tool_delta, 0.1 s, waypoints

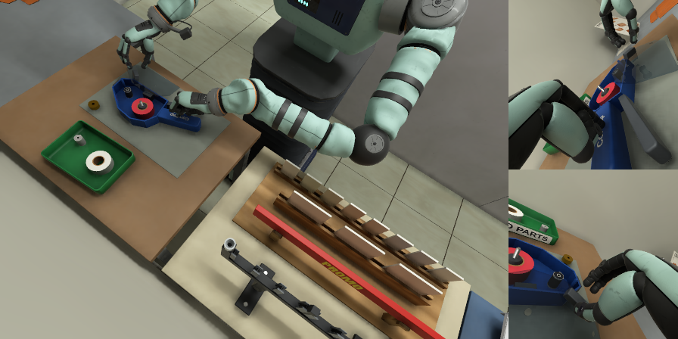R -239 566 570, -20 93 -32, -89 -30 -34, 22, tips 13 22 104, 20 57 106, 5 57 105. L -113 592 437, -43 90 2, 90 43 -5, 0, tips 18 -37 68, 14 -41 105, 5 -37 63. Base. Camera 1483, 12 89 44, 99 -14 0

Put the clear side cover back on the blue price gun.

R500502513501500500499t500501500i500500500m500500500 L499503510498500500500t500500500i500504499m500500500 B500500500
